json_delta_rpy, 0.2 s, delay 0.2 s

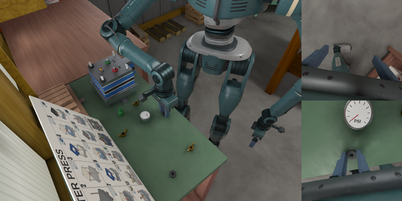R 401 -90 874, -1 0 -100, -45 -89 0, 24. L 97 327 495, -1 -1 -100, 99 -17 -1, 110. Camera 853 134 1533, -55 -35 -75, -46 88 -7

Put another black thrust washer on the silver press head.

{"right": {"position": {"x": 0.0, "y": 0.2, "z": 3.7}, "grip": 0.00}}
